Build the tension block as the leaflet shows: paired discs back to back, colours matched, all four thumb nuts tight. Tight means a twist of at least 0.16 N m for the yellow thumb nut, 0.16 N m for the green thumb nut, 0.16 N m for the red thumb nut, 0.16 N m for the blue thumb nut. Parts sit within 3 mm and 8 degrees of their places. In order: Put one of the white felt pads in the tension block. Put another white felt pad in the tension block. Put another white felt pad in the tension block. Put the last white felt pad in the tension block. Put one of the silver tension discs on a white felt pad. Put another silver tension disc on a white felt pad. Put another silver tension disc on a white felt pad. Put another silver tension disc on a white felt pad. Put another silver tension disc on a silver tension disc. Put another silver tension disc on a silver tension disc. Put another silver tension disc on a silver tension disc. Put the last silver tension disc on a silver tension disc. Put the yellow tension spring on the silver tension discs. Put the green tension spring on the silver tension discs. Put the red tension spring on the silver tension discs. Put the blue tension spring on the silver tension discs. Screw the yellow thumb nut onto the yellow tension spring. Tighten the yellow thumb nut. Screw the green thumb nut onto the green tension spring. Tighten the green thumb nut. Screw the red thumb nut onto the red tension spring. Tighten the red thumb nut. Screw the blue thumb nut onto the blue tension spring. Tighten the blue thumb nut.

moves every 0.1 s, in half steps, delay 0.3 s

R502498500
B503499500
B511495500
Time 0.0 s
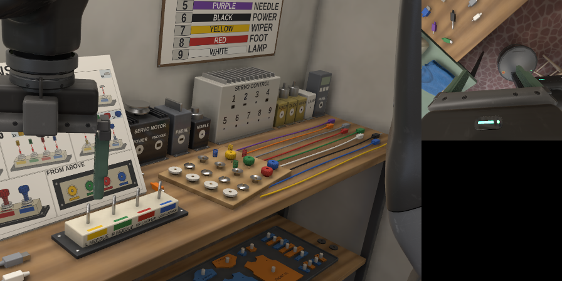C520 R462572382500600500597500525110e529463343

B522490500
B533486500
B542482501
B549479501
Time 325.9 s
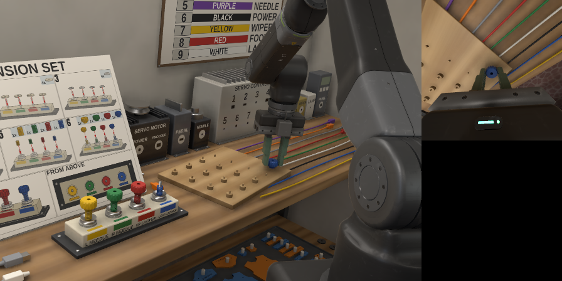C520 R553618542500600500598500518027e553491480

R466436462500492500500
R452454448500486500500
R441474436500482500500
R432488428500482500500
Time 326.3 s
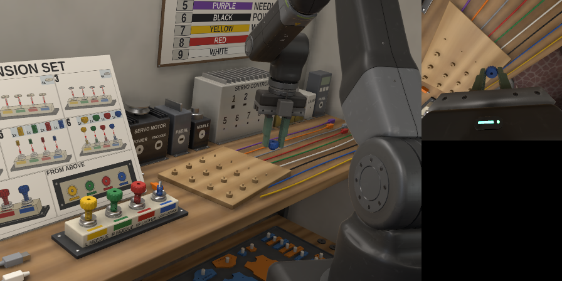C520 R547603536500600500597500522027e553482470

R431496426500482500500
R431500426500482500500
R431500426500482500500
R431498426498482502500
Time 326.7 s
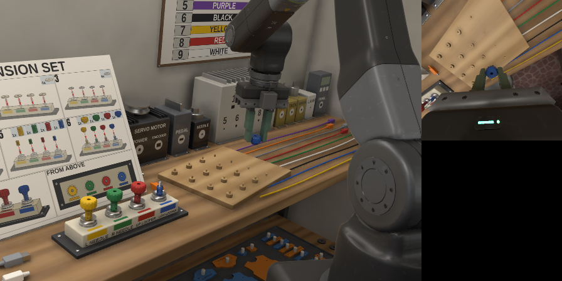C520 R534601523500600500594500534027e547476459

R433498426498482502500
R433500426500482500500
R431498426500482500500
R433498426500482502500
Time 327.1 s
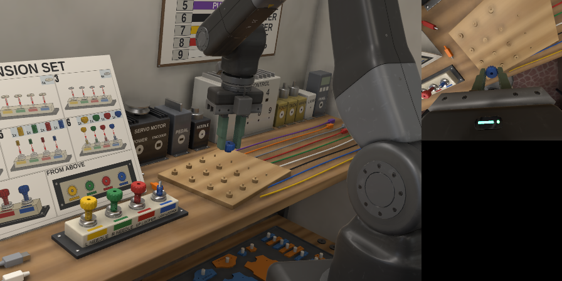C520 R516601505500600500587500548027e541473449

R433500426500482502500
R433500426500480502500
R436502429498480500500
R449508441498482500500
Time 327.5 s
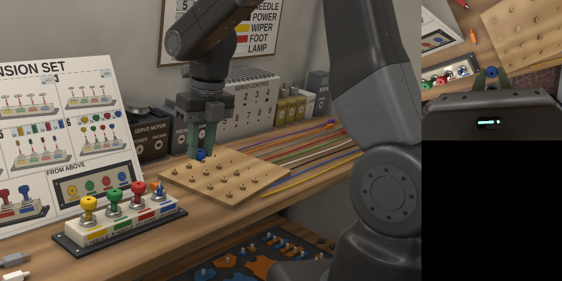C520 R503601491500600501581499559027e534471440

R459516455500484502500
R476520472500486502500
R490518486500490502500
R499510496500494500500
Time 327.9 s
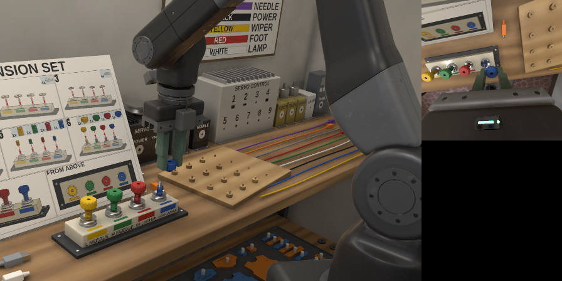C520 R490603478500600500572499570027e528472434

R502502500500498500500
hold
hold
hold
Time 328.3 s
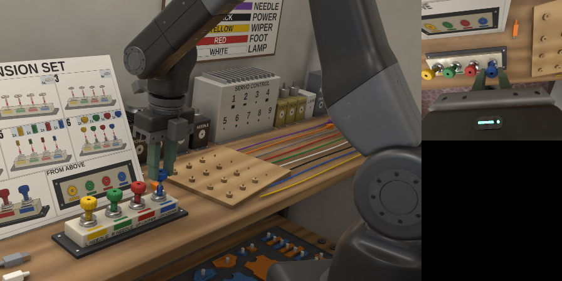C520 R489606476500600500568500573027e526473434

hold
hold
R504498501
hold
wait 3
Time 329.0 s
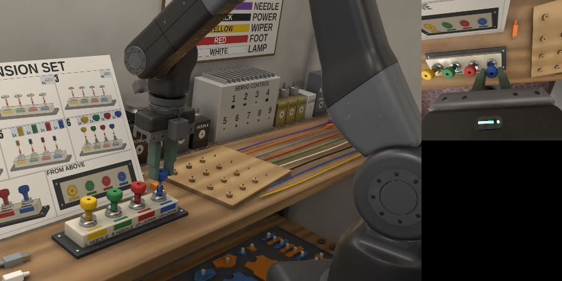C520 R489606476500600500568500573027e526473434

hold
R502502500
R502506500
R502510498
R502510498
R502506498
hold
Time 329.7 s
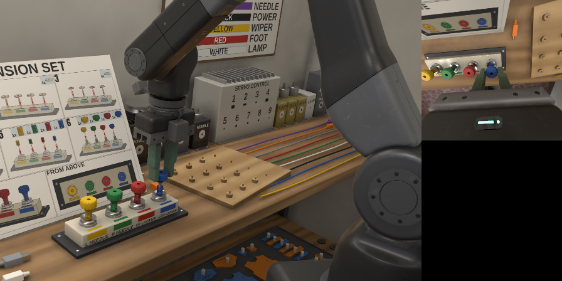C520 R489607476500600500568500573027e525474435

R502500498
hold
R502500498500502500500
R502500498500536500500
R502500498500576500500
R502500500500596500500
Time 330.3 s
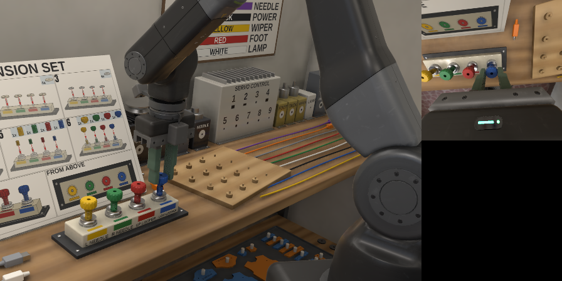C520 R489608476500600500568500573027e525474435

R502500500500602500500
R502500500500604500500
R502500500500602500500
R502500498500602500500
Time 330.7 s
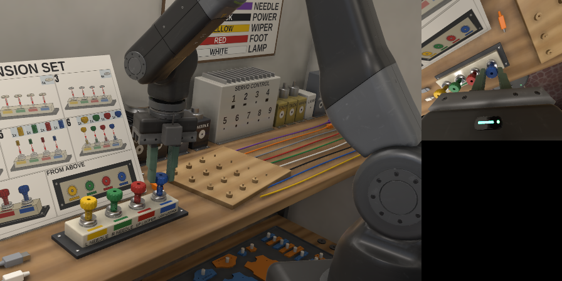C520 R489608476500600500597500524027e525474435

R504500499500602500500
R504500499500602500500
R504502499500602500500
R504502499500602500500
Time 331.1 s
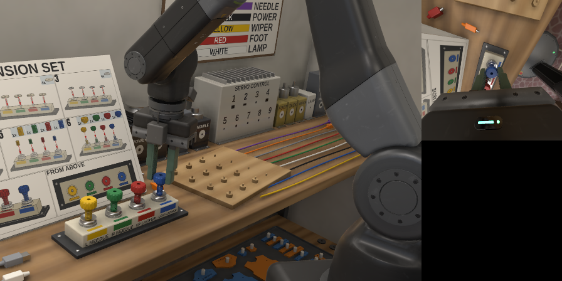C520 R489608476500600500586500449027e525474435

R504502499500604498500
R504502499500604498500
R504502499500600500500
R504502499500566500500
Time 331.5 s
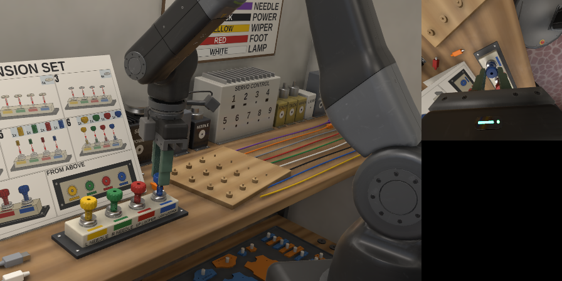C520 R489608476500600500525500403027e524474435

R504502499500526500510
hold
hold
hold
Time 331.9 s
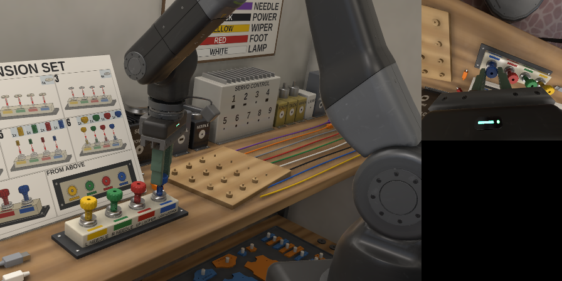C520 R489608476500600500466500406027e525474435

R502498498500496500500
R502498498500462500500
R502498500500418500500
R502498500500396500500
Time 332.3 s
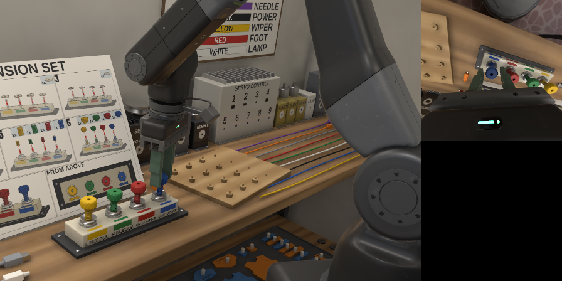C520 R489608476500600500466500406037e524474435

R502498498500390500500
R502498498500390500500
R502498500500390500500
R502498500500392500500
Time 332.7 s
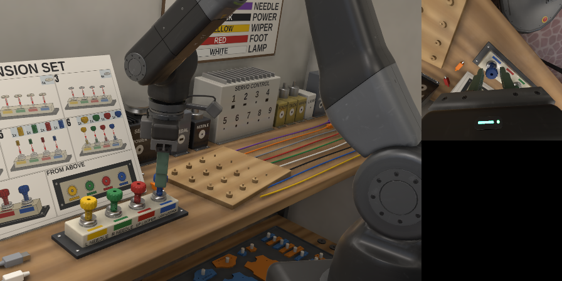C520 R489608476500600500527500404037e524474435

R502500498498392500500
R502500498498390500500
R502498500500390502500
R502498500500390502500
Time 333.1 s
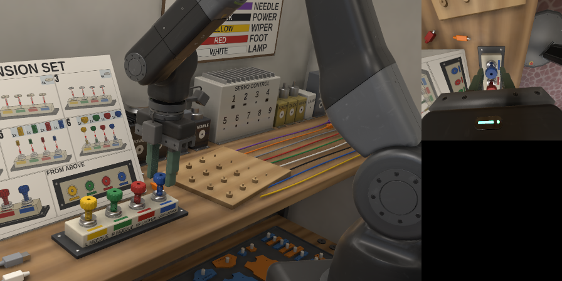C520 R489608476500600500589500455037e524474435

R502498498500390500500
R500500498500392500500
R500498498500392500500
R502498500500390500500
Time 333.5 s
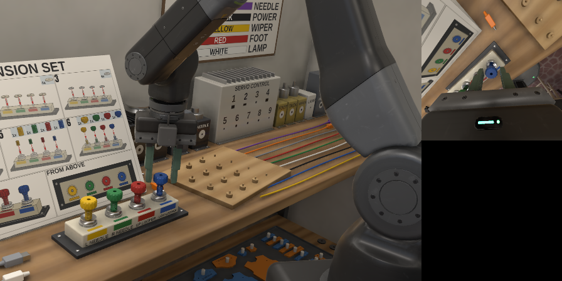C520 R489608476500600500589500546037e524474435

R502498500500390500500
R502500498500390500500
R502500498500390500500
R502498498500390500500
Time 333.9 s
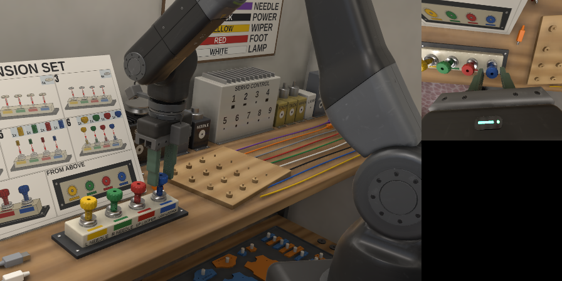C520 R489608476500600500535500594037e524474435

R502498500500392502500
R502498500500392502500
R502498500500390500500
R502498498500390500500
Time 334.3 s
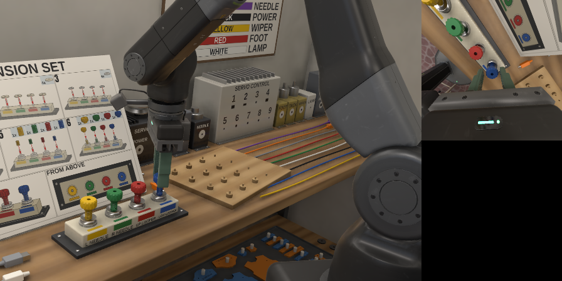C520 R489608476500600500454500589037e524474435

R502500498500390500500
R502498498500390500500
R502498498500392502500
R502498500500392502500
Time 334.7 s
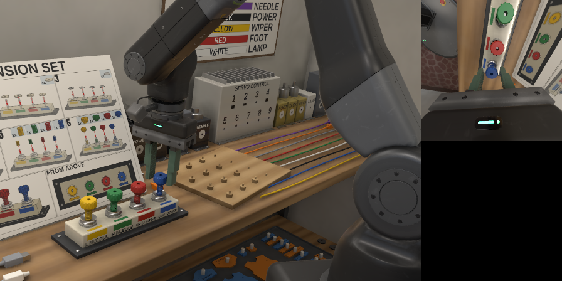C520 R489608476500600500403500525037e524474435

R504500501500394500500
R502500500500428500500
R502498498500472502500
hold
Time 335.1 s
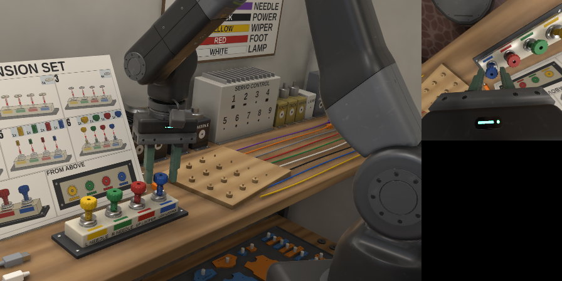C520 R489608476500600500416500445037e524474435

R502498498500500500476
hold
hold
hold
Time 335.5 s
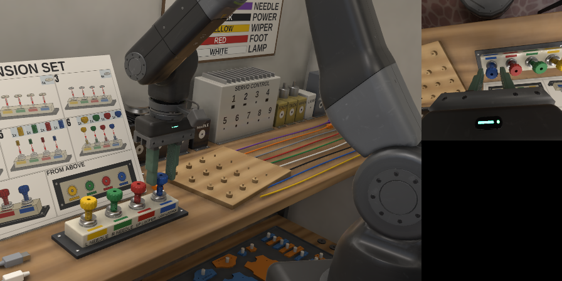C520 R489608476500600500431500428037e524474435

hold
hold
hold
hold
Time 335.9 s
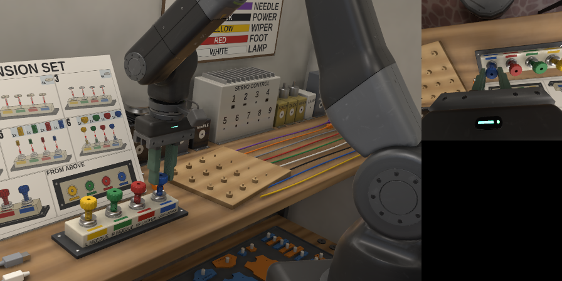C520 R489608476500600500431500428026e524474435

R502498500500544500500
R502498500500588500500
R502500500502600500500
R502500500502600500500
R502500500500602500500
R502500500500604500500
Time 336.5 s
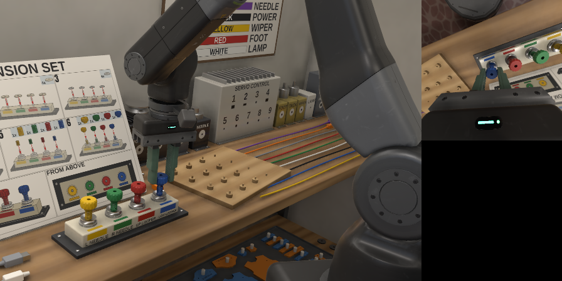C520 R489608476500600500404500472026e524474435

R502500500500602500500
R504500501500602500500
R504500501500602500500
R504500501500602500500
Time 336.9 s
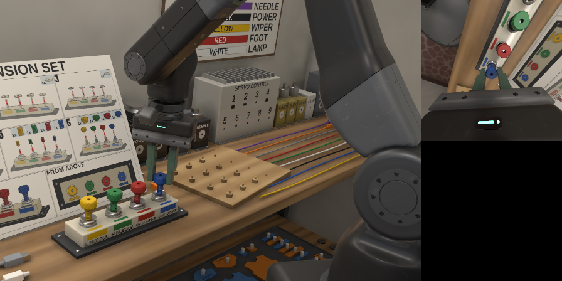C520 R489608476500600500408500539026e524474435

R504500499500602498500
R504500499500602498500
R504500499500602498500
R504500499500602498500
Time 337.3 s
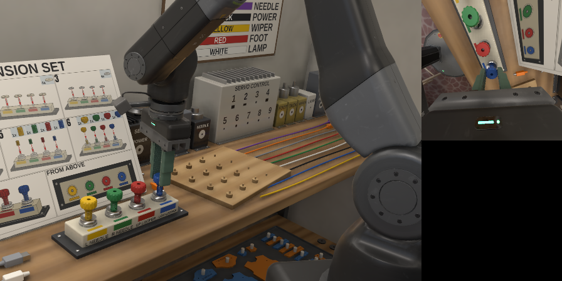C520 R489608476500600500462500593026e524474435

R504500499500602498500
R504500499500602498500
R505500497500602498500
R505500497500602498500
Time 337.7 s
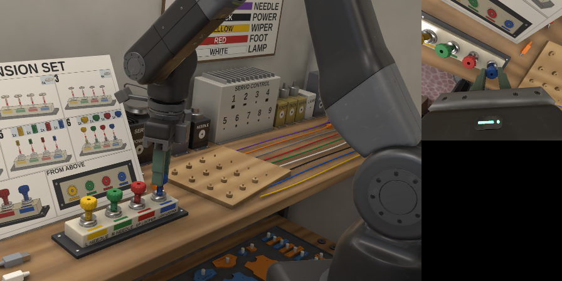C520 R489608477500600500538500592026e524474435

R505500497500602498500
R505500497500604498500
R505500497500604500500
R503500496500602500500
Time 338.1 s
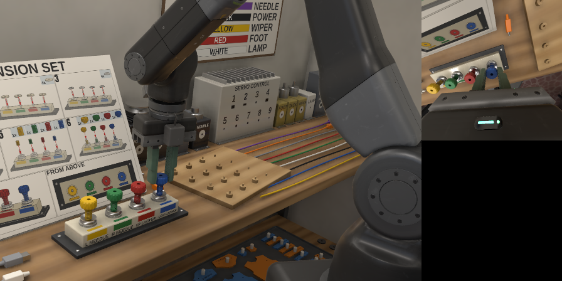C520 R489608477500600500592500539026e524474435

R503500496498602498500
R503500496500602500500
R503500496500602500500
R503500496498602500500
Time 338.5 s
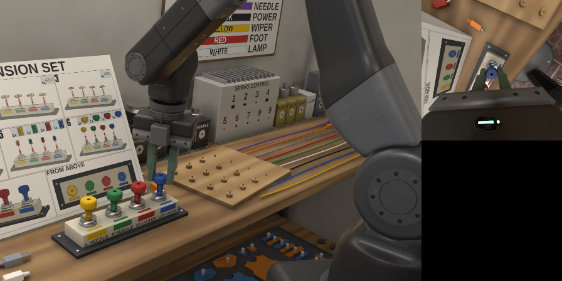C520 R489608477500600500588500453026e524474435

R503500496500602500500
R500500498500602500500
R500500498500602500500
R500500498500596500500
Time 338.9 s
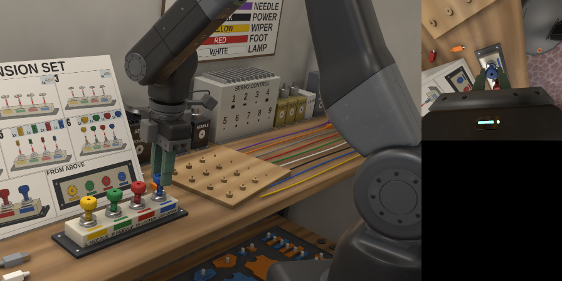C520 R489608477500600500539500408026e524474435

R500500498500560500500
R500500498500520500511
hold
hold
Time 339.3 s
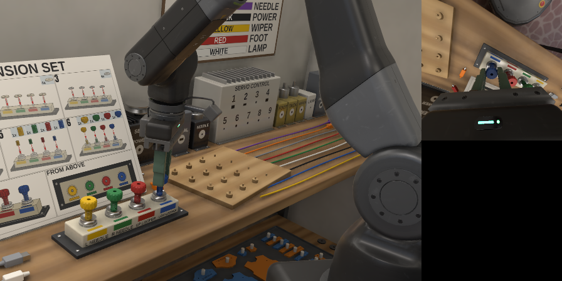C520 R489608476500600500469500405026e524474435

hold
R502498500500492500500
R504498501500454500500
R502498500500412500500
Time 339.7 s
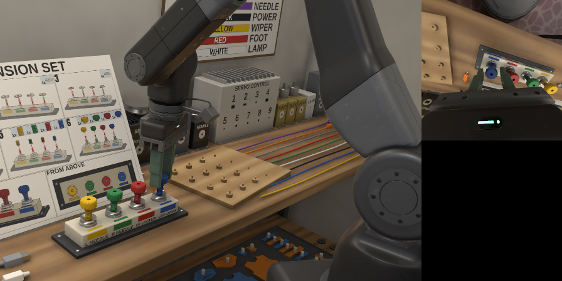C520 R489609476500600500465500406037e524474435

R502498498500394502500
R502498498500390502500
R502498500500390500500
R502500500500390500500
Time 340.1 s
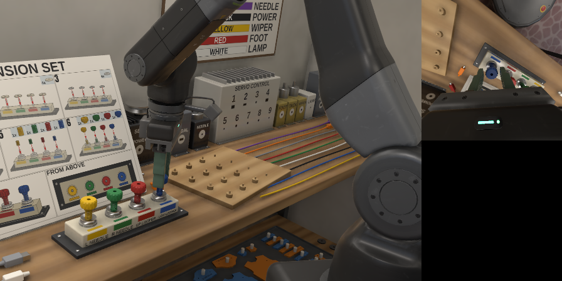C520 R489609476500600500520500402037e524474435

R502500498500390500500
R502498498500392500500
R502498498500392500500
R502498500500390500500
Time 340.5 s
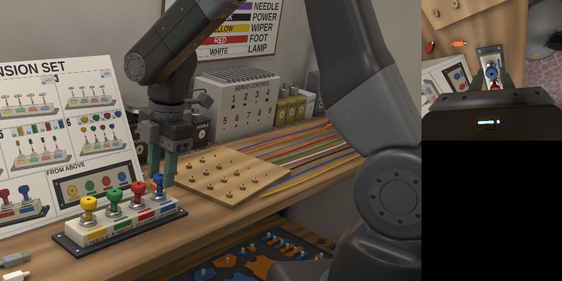C520 R489609476500600500581500441037e524474435

R502498500500390500500
R502498500500390500500
R502500498500390500500
R502500498500392500500
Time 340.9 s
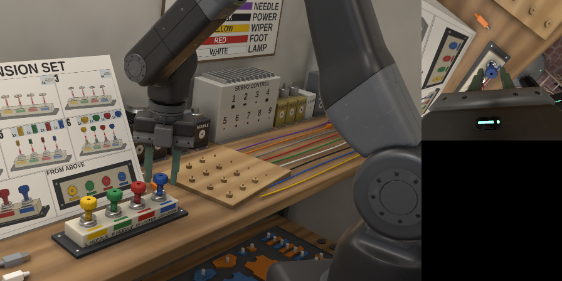C520 R489608476500600500598500520037e524474435

R502498498500392500500
R502498500500390500500
R502498500500390500500
R502500498500390500500
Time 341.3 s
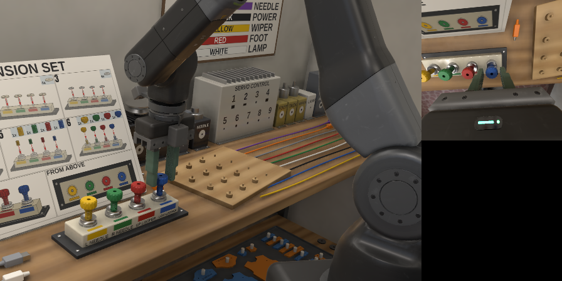C520 R489609476500600500551500586037e524474435

R502500498500390500500
R502498498500392500500
R502498500500392500500
R502498500500390500500
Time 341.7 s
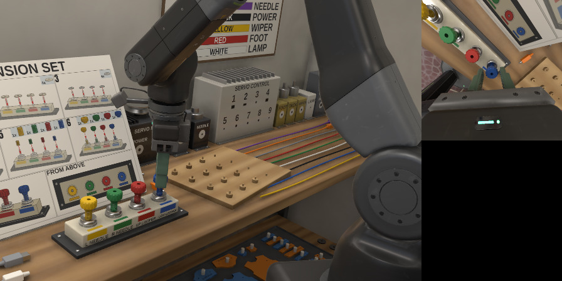C520 R489609476500600500459500591037e524474435

R502498500500390500500
R502498498500390500500
R502498498500390500500
R502500498500392500500
